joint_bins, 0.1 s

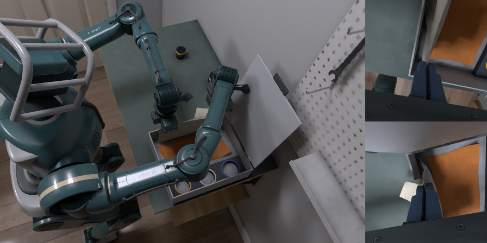R joints 97 8 -93 60 -83 92 -128, 558 -31 134, 0 0 -100, -1 -100 0, 2. L joints 105 10 -96 103 104 -85 92, 361 -35 132, 0 1 -100, 0 -100 -1, 2. Torso joints 315. Base. Camera 164 -510 1119, 24 42 -87, 93 -36 7

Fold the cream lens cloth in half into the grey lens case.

125 134 127 133 126 125 127 0 125 120 127 122 125 130 130 0 128 128 128 128
